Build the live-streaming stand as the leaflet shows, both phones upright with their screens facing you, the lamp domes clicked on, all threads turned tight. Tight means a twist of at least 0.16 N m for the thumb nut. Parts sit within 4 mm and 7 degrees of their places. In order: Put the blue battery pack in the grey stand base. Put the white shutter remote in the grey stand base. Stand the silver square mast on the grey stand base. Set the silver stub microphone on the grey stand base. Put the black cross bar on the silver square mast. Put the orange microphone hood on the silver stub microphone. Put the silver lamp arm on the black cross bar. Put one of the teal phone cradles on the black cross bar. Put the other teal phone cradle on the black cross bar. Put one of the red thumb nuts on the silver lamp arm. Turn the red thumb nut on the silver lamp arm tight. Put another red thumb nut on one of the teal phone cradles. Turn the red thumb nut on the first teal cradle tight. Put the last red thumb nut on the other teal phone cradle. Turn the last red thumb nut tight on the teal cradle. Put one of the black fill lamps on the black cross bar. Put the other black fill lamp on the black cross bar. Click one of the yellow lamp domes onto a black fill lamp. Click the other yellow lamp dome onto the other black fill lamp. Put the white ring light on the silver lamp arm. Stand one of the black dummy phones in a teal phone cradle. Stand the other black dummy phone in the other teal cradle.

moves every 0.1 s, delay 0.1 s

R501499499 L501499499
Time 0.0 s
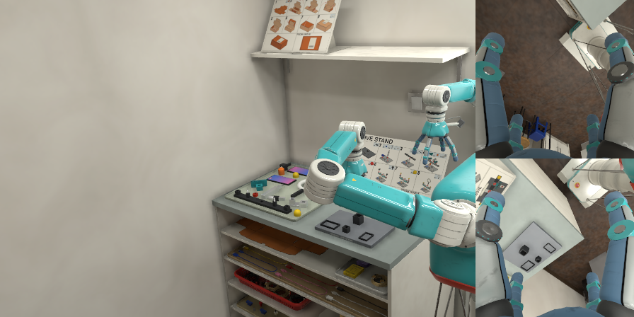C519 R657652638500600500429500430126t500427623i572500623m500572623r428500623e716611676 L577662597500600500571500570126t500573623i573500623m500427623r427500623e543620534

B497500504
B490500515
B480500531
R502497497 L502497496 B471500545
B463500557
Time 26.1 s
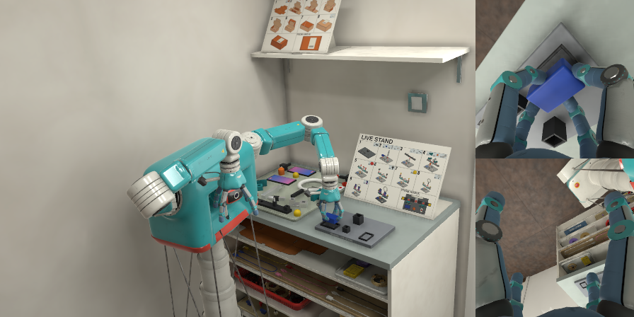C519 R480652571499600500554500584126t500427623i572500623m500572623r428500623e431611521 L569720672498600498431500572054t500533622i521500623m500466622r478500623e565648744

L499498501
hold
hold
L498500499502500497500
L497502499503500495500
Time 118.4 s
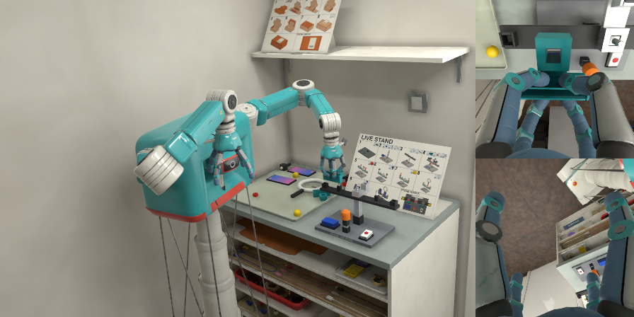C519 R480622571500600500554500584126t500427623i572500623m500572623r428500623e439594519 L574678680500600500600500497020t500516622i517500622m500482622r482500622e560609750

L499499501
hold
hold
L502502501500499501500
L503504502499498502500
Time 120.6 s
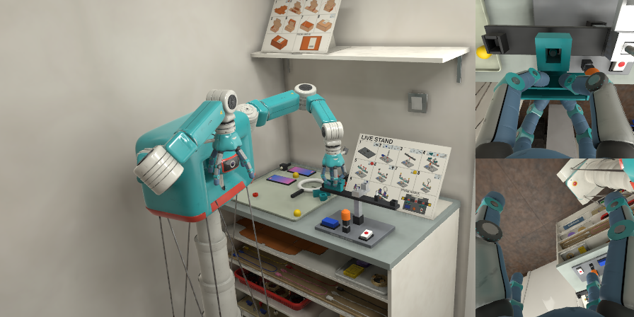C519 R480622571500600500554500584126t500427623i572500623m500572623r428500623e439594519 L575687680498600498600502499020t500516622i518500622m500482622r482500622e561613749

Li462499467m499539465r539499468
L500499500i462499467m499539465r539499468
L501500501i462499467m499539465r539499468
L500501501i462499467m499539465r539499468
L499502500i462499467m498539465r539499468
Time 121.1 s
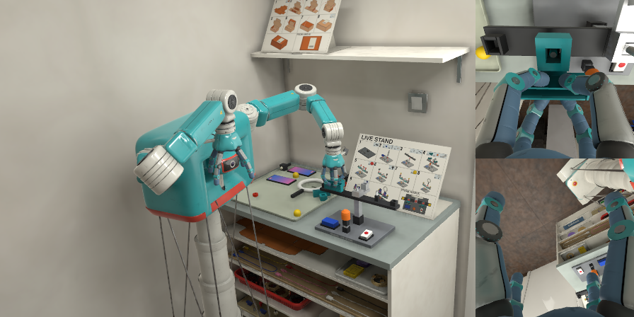C519 R480622571500600500554500584126t500427623i572500623m500572623r428500623e439594519 L575687680498600499600502499020t500516622i518500622m500482622r482500622e561613749

L499502500i462499467m498539465r539499468
L499500500t500473482i462499467m498539465r539499468
Li462499467m498539465r539499468
Li462499467m498539465r539499468
Li462499467m498539465
L500502500i462499467m498539465
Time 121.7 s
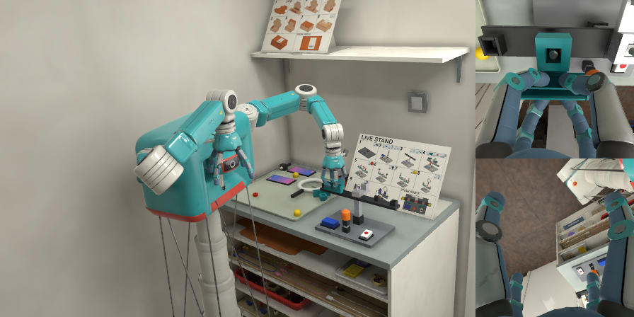C519 R480622571500600500554500584126t500427623i572500623m500572623r428500623e439594519 L575689680498600499600502499020t500516622i518500622m500482622r482500622e561614749

L499505501i462499466m498539464r539499467
L499506501i462499466m498539464r539499467
L499506500i462499467m498539465r539499468
L499505500i462499467m498539465r539499468
L499504501i462499467m498539465r539499468
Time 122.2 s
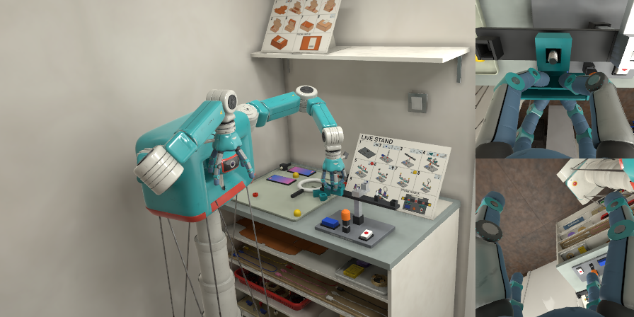C519 R480622571500600500554500584126t500427623i572500623m500572623r428500623e439594519 L575692680498600498600502499020t500516622i518500622m500482622r482500622e561615749

Li462499466m498539464r539499467e500499500
Li462499466m498539464r539499467
Li462499467m498539465r539499468
Li462499467m498539465r539499468
L500499500t500479487i468499477m498533476r532499478
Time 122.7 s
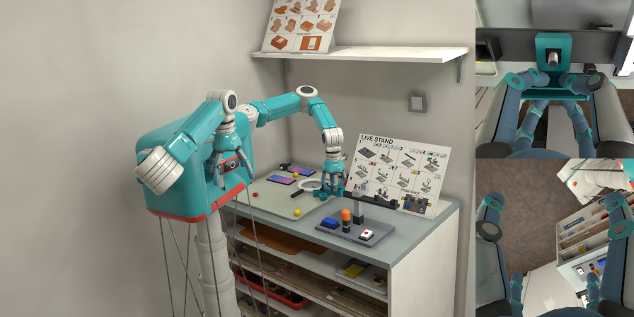C519 R480622571500600500554500584126t500427623i572500623m500572623r428500623e439594519 L575693680498600499600502499020t500516622i518500622m500482622r482500622e562615748

Lt500492496i488500494m499513494r512500494
L499498500t500501500i501500500m500499500r499500500
L499497500t500502500i502500500m500498500r498500500
L500496500t500503500i503500500m500497500r497500500
L500492500t500503500i504500500m500496500r497500500
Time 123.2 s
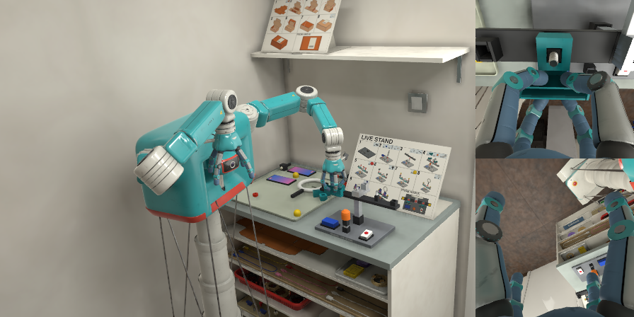C519 R480622571500600500554500584126t500427623i572500623m500572623r428500623e439594519 L575692680498600499600502499025t500519623i520500623m500480623r479500623e562615748

L500486502t500514500i513500500m500487500r487500500
L499479513499499501500t500521500i520500500m500480500r481500500
L499476527499498502500t500516500i515500500m500485500r486500500
L500484542499498502500t500507500m500492500
L500496552498498502500r498500500
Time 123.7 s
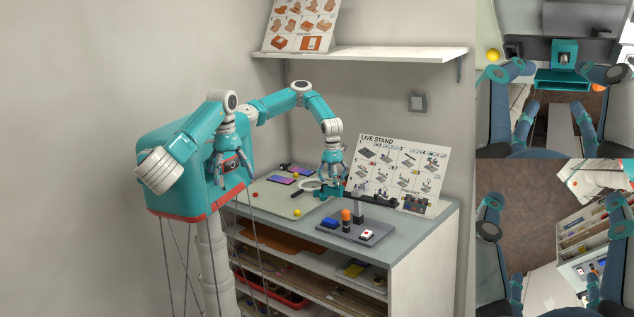C519 R480622571499600500554500584126t500427623i572500623m500572623r428500623e439594519 L575684688496600497600504501063t500539623i537500623m500462623r463500623e557610754

L500507555
L499514554499499501500
L497520551
L496525550501500499500
L495529548501501498500
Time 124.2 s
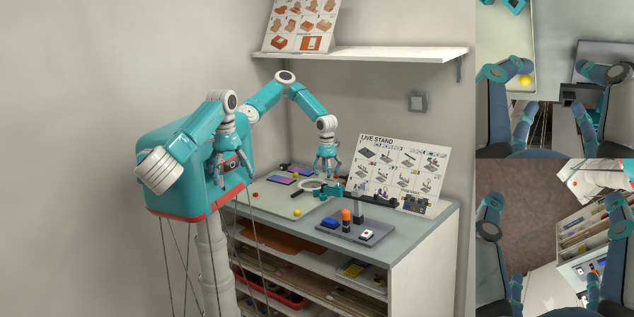C519 R480622571500600500554500584126t500427623i572500623m500572623r428500623e439594519 L574691716494600495600506503064t500539623i539500623m500462623r462500623e541601769

L494531546501502498500
L492534544502502497500
L491535541502502497500
L490535534502502498500
L491534528502502498500
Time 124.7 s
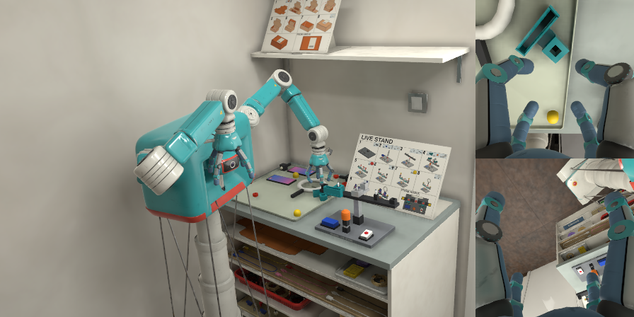C519 R480622571500600500554500584126t500427623i572500623m500572623r428500623e439594519 L570710740498600498600502500064t500539623i539500623m500462623r462500623e536600772

L494529518
L496521510
L498511504
hold
hold
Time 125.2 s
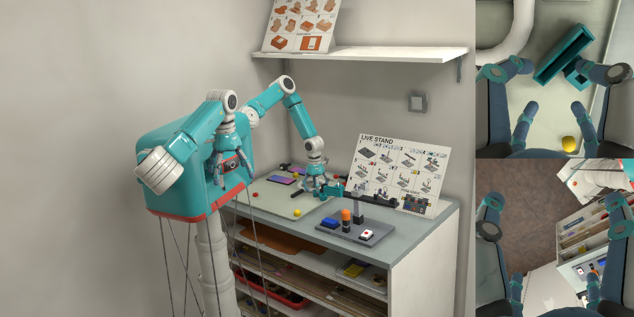C519 R480622571500600500554500584126t500427623i572500623m500572623r428500623e439594519 L567722747500600499600500499064t500539623i539500623m500462623r462500623e539606772

hold
hold
L502493502501506496500t500498500i498500500m500502500r502500500
L504488503502513491500t500495499i493500499m500507499r507500499
L506486504502520487500t500499500i498500500m500501500r501500500
L508486505502526485500t500494499i492500499m500509498r508500499
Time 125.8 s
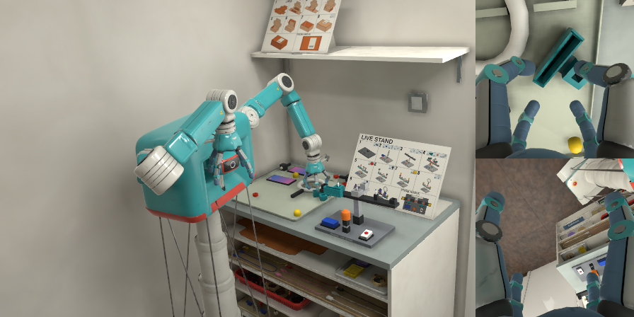C519 R480622571500600500554500584126t500427623i572500623m500572623r428500623e439594519 L569719747509600500599492486057t500536622i536500622m500465623r465500622e537604772

L509488505501530484500t500501501i502500501m500498501r498500501
L508491503499531486500i502500501
L507494502498533489500
L506495502498534491500m500498500
L504497501499532493500
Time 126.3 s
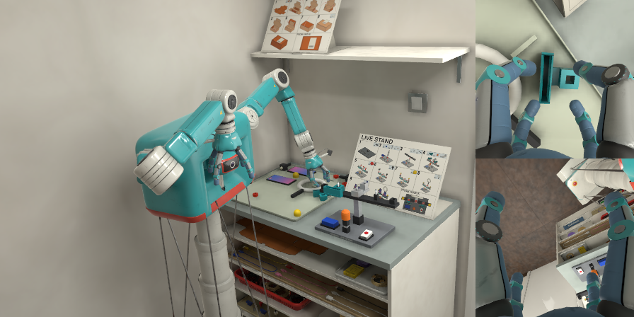C519 R480622571500600500554500584126t500427623i572500623m500572623r428500623e439594519 L574714749531594487570468436059t500536623i536500623m500464624r464500623e533598773

L503498501499530495500
L502500501500533497500
L502501501502537498500
L501503501504538500500
L499504502506537501500
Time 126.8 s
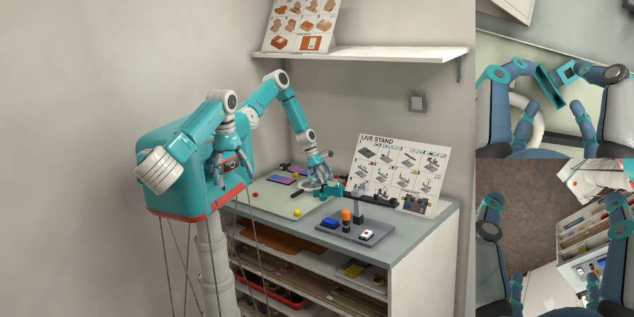C519 R480622571500600500554500584126t500427623i572500623m500572623r428500623e439594519 L575714749523592469515465407059t500536623i536500623m500464623r464500623e533599773

L498504502508536502500
L499504503510534502500
L499505504512531501500e509507496
L499507503514529501500e510506495
L500506501514526500500e510507495
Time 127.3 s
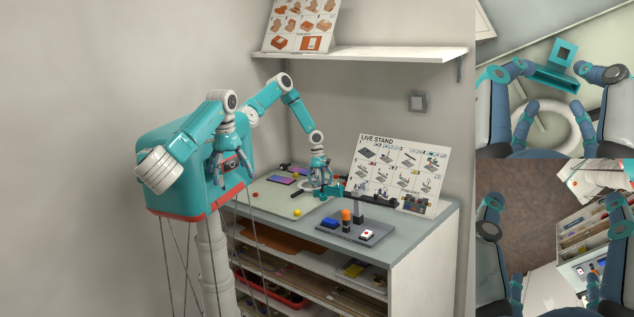C519 R480622571500600500554500584126t500427623i572500623m500572623r428500623e439594519 L574718750502598478457481412059t500536623i536500623m500464623r464500623e536603773

L499507502513521499500e507505496
L500506502511516498500
L500506500508511498500
L500503500505506499500
L500501500
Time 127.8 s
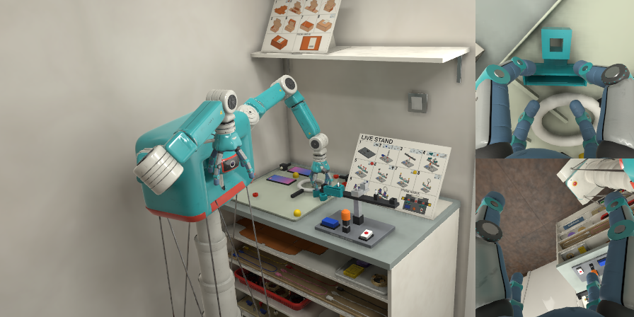C519 R480622571500600500554500584126t500427623i572500623m500572623r428500623e439594519 L574722751500600498431499428059t500536623i536500623m500464623r464500623e540606770

L499499500500501500500
hold
hold
L500500500
L499503500
L499506500
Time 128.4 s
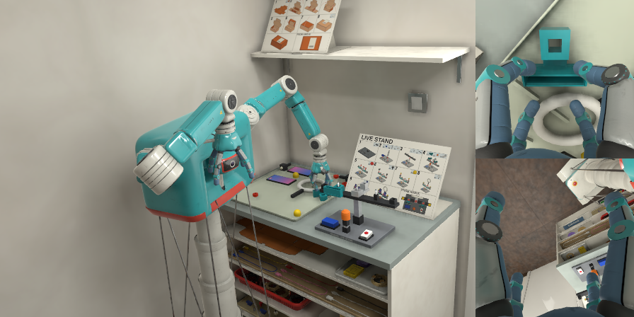C519 R480622571500600500554500584126t500427623i572500623m500572623r428500623e439594519 L574722751500600499430499429059t500536623i536500623m500464623r464500623e541606770

L499508501
L500508500
L500506500
L500503501
hold
